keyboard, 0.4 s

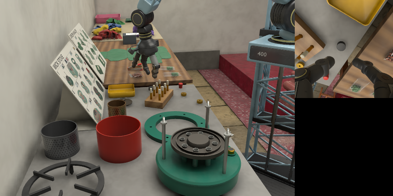R 5 446 1385, 12 99 8, -50 -1 86, 40, tips 0 -33 176, 30 125 157, 0 30 178, -30 125 157. Base. Camera 540, -1 39 92, 100 3 0

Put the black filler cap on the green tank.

> a1 f28 s6 e17
